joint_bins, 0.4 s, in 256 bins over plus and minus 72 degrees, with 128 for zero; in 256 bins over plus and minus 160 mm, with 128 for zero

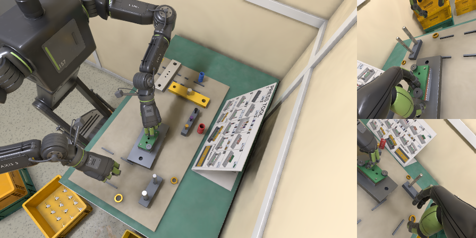R joints 106 77 -111 124 67 -54 41, 441 -286 166, -1 0 -100, 97 25 -1, 37, tips 15 20 125, 24 73 126, 6 72 125, -10 40 66, -21 39 60. L joints 84 23 -101 103 56 -50 46, 460 -42 86, -1 1 -100, -68 74 1, 37, tips 15 -20 124, 23 -72 125, 7 -73 125, -10 -41 66, -21 -39 60. Torso joints 471. Base. Camera 719 -380 972, -16 44 -88, 89 46 7

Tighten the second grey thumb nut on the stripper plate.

128 128 128 128 129 128 128 98 128 128 128 128 128 128 128 128 128 128 128 128 128 128 128 121 111 134 129 106 72 202 98 128 128 128 128 128 128 128 128 128 128 128 128 128 128 128 126 128 128 128
